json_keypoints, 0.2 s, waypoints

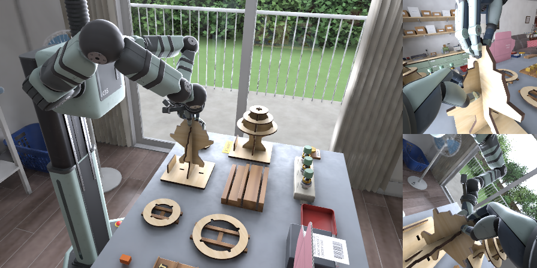R 413 14 226, -6 18 -98, -29 94 19, 0, tips 14 34 103, 17 49 106, 4 45 105, -11 41 102. L 418 37 142, 10 -71 -69, -97 8 -22, 0, tips 14 -32 103, 19 -46 107, 4 -44 104, -10 -41 102. Base. Camera 683 -836 710, -22 83 -51, 96 27 1
{"right": {"points": [420.4, -7.5, 344.3, 416.1, 4.7, 224.6, 410.2, 23.5, 228.4], "thumb": [14.3, 34.3, 103.2], "index": [16.9, 48.7, 106.2], "middle": [3.8, 44.8, 105.3], "ring": [-11.0, 40.9, 101.8]}, "left": {"points": [405.9, 122.7, 225.4, 408.5, 38.1, 139.7, 428.3, 36.5, 144.3], "thumb": [14.5, -32.3, 103.4], "index": [19.0, -46.5, 106.7], "middle": [3.6, -44.1, 104.5], "ring": [-9.9, -41.4, 101.7]}, "base": [0.0, 0.0, 0.000]}

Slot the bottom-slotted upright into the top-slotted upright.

{"right": {"points": [420.8, -7.4, 341.5, 416.3, 4.4, 221.8, 410.4, 23.2, 225.5], "thumb": [14.8, 38.8, 101.2], "index": [16.9, 45.7, 105.2], "middle": [3.8, 42.8, 104.3], "ring": [-11.0, 39.9, 101.8]}, "left": {"points": [405.9, 122.3, 221.1, 408.2, 38.2, 134.9, 427.8, 36.6, 139.4], "thumb": [11.5, -48.3, 96.7], "index": [17.5, -36.4, 103.2], "middle": [4.1, -41.1, 102.7], "ring": [-9.5, -38.4, 100.4]}}
